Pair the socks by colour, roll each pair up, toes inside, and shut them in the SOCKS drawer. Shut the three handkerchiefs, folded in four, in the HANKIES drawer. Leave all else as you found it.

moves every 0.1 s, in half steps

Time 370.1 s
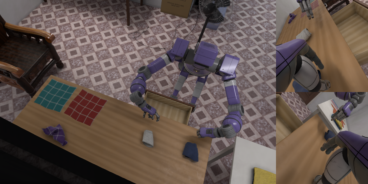C559 R531818384504594467594485470089t515495625i524599626m506599625r490540566e521796472 L621818352500600500597500477017t515476624i515431625m507456574r490460566e686802393

B551499499
B543499499
B531499499
B518499499
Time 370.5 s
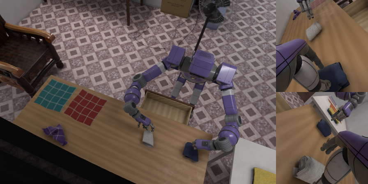C559 R522819367504594467594485470089t515495625i524599626m506599625r490540566e512796455 L612819334500600501597500476017t515476624i515431625m507456574r490460566e677802375

hold
hold
hold
hold
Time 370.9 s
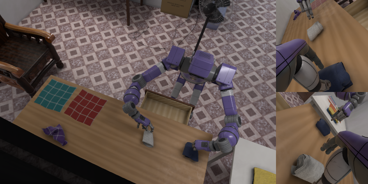C559 R522818366504594467594485470089t515495625i524599626m506599625r490540566e511796454 L611818334500600500597500476017t515476624i515431625m507456574r490460566e676802374

hold
hold
hold
Li500499500
